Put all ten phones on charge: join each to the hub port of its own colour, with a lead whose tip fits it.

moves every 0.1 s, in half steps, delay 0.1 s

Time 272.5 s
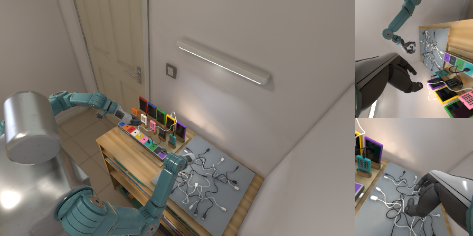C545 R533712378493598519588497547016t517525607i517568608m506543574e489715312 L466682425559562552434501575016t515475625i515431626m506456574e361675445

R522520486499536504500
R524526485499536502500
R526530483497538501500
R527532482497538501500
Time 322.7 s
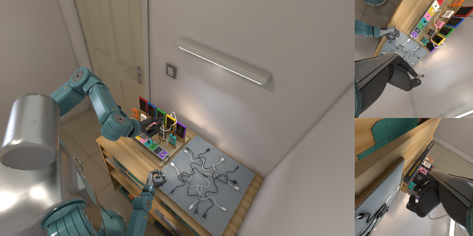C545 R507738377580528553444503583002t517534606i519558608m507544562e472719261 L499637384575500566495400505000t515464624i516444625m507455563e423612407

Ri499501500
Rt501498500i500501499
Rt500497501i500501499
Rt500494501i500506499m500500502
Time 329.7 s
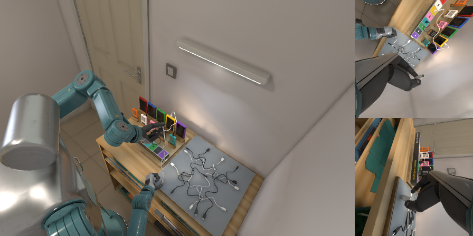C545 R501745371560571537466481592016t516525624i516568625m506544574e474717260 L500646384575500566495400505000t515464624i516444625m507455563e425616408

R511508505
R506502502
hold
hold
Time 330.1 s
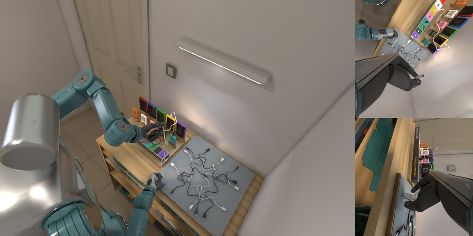C545 R503747372561570537469479593018t515524625i516569626m506544575e472718261 L500646384575500566495400505000t515464624i516444625m507455563e425616408

Rt500504500i500496500
Rt500507500i500494500
Ri500494500
Rt500506500i500494500
Rt499505500i500494500
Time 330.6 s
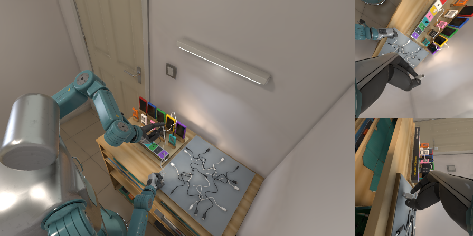C545 R503747372561570537469479593009t516530625i516564626m506544575e473718261 L500646384575500566495400505000t515464624i516444625m507455563e425616408

Rt499505500i500494500
Rt500501499i500497499
Rt501505498i501494498m500500499
Rt502509497i502491497m500500497
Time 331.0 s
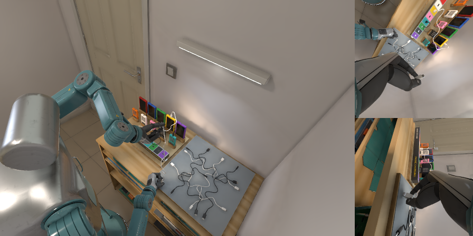C545 R503747372561570537469479593005t515532625i515560626m506544575e473718261 L500646384575500566495400505000t515464624i516444625m507455563e425616408

Rt502512496i502490496
Rm500500497
Rt501511497i501490497m500500497
Rm500500497
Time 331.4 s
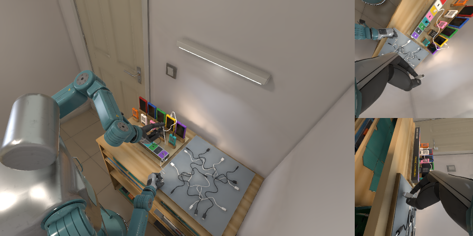C545 R503747372561570537469479593003t516533624i516559625m506544571e473718261 L500646384575500566495400505000t515464624i516444625m507455563e425616408

Rm500500497
hold
Rm500500497
R500498500t502516495i503485494m500500497
R499494502500496496500t502524491i504477490m500500497
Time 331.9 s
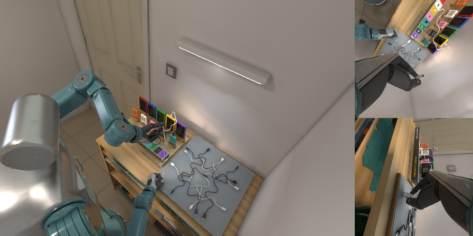C545 R503747372561570537469479593004t515533624i516559626m506544568e473718261 L500646384575500566495400505000t515464624i516444625m507455563e425616408

R497488503499492491500t503526490i505475489m500500497
R497480503498488484500m500501498
R496470505498482480500m500501498
R493464506497478475500
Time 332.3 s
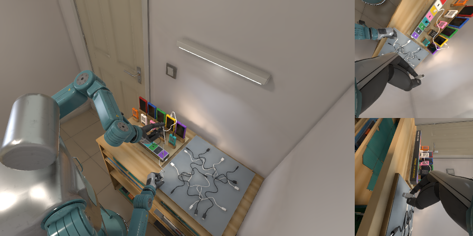C545 R503745372564566539463482591003t514534624i516558625m506544564e475717261 L500646384575500566495400505000t515464624i516444625m507455563e425616408

R495460507498476473500
R497458507498474473500
R503452508497474477500
R512442507496476483500
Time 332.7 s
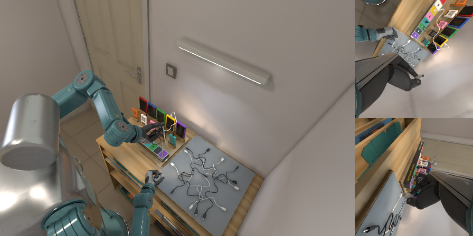C545 R502736374568554550445492583003t514534624i516558625m506545563e484711259 L500646384575500566495400505000t515464624i516444625m507455563e425616408

R524430510498476490500
R538418512496476498500
R547412511495478502500
R546418510494480504500
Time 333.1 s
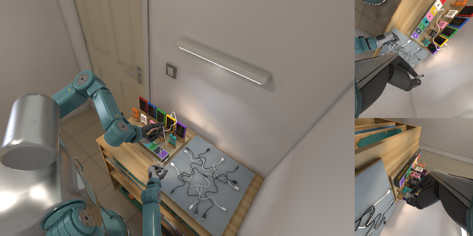C545 R507721377562550560431499572003t514534624i516558625m506545563e499696260 L500646384575500566495400505000t515464624i516444625m507455563e425616408

R537430509496484505500
R526450504496490505500t505526489
R514470504498494504500 Lt505476490
R506488502
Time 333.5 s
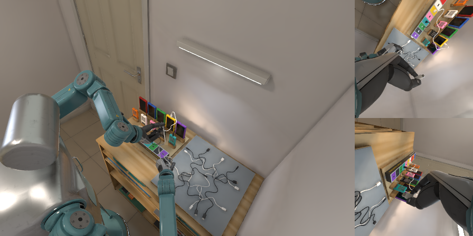C545 R514706378554554565423500564003t515534624i516558625m506545563e509680262 L500646384575500566495400505000t515464624i516444625m507455563e425616408

hold
R500500500
hold
R499498502 L499500502
